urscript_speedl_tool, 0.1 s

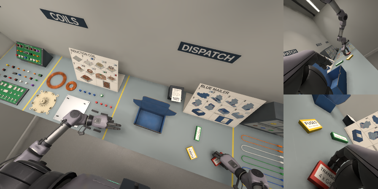R 557 912 -154, 7 100 3, -49 0 87, 51, tips 15 12 125, 24 82 125, 5 74 125, -11 40 66, -27 38 60. L -195 765 63, 56 83 -7, -82 56 9, 96, tips 15 12 123, 26 -105 124, 5 -106 125, -11 -40 66, -27 -37 60. Base. Camera 1788, 0 93 36, 100 0 0

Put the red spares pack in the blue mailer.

speedl(in_tool([0.000, 0.000, 0.000, 0.00, 0.00, 0.00]), a=5) # right
rq_move(124) # right
set_thumb([0.000, 0.000, 0.000]) # right
set_index([-0.001, -0.013, 0.001]) # right
set_middle([0.000, 0.002, 0.011]) # right
set_ring([0.000, 0.000, 0.000]) # right
set_little([0.000, 0.000, 0.000]) # right
speedl(in_tool([0.000, 0.000, 0.000, 0.00, 0.00, 0.00]), a=5) # left
rq_move(0) # left
set_thumb([0.000, 0.000, 0.000]) # left
set_index([0.000, 0.000, 0.000]) # left
set_middle([0.000, 0.000, 0.000]) # left
set_ring([0.000, 0.000, 0.000]) # left
set_little([0.000, 0.000, 0.000]) # left
set_base([0.000, 0.000, 0.00])
